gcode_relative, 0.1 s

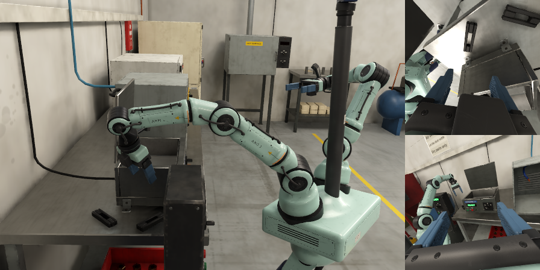R 244 -288 391, 34 94 -7, 93 -35 -9, 94. L 322 529 195, 9 -41 -91, 100 7 6, 75. Camera -500 1134 676, 64 -69 -32, -73 -69 3

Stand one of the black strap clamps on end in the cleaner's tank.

T2 G91 G1 X-1.1 Y2.4 Z-15.3 A0.0 B0.9 C-2.5 S75.0
